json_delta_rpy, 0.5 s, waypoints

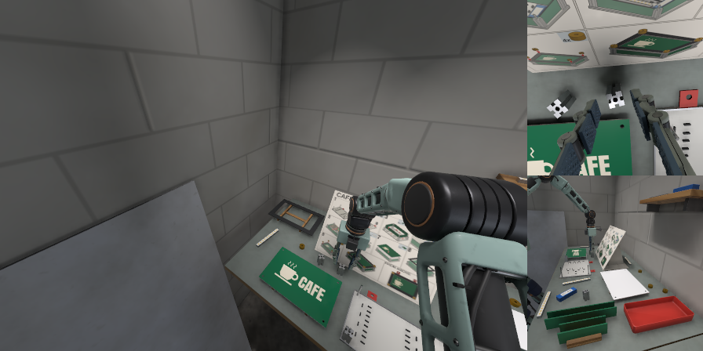R 544 200 76, 0 0 -100, 18 -98 0, 45. Base. Head 37 29. Camera -7 189 721, 70 52 -49, 60 -80 0

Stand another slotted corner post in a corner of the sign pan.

{"arm": {"position": {"x": 0.0, "y": 0.4, "z": -26.9}, "rotation": {"roll": 0.0, "pitch": -0.1, "yaw": -0.1}}, "base": {"forward": -0.1, "left": 0.1, "turn_left": 0.0}}
